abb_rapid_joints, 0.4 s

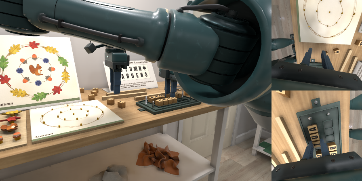R joints 90 19 -88 100 -90 92 -10, 418 -18 33, 1 0 -100, -100 -2 -1, 23. L joints 112 58 -103 116 -78 90 -42, 404 243 92, 1 1 -100, 99 -15 1, 32. Torso joints 275. Base. Camera -133 480 234, 83 -49 -25, -51 -86 2
T_ROB_R: MoveAbsJ [90.3,18.8,-88.3,99.9,-90.0,91.9,-9.9], vmax, fine, tool0;
T_ROB_R: g_MoveTo 22.7;
T_ROB_L: MoveAbsJ [112.3,57.7,-103.3,115.5,-77.6,90.3,-42.1], vmax, fine, tool0;
T_ROB_L: g_MoveTo 31.7;
Set_torso [274.9];
Set_base [0.0,0.0,0.0];

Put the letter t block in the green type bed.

T_ROB_R: MoveAbsJ [91.7,19.4,-87.2,100.1,-88.4,93.2,-10.1], vmax, fine, tool0;
T_ROB_R: g_MoveTo 34.4;
T_ROB_L: MoveAbsJ [111.1,53.4,-101.0,104.0,-77.7,87.3,-37.9], vmax, fine, tool0;
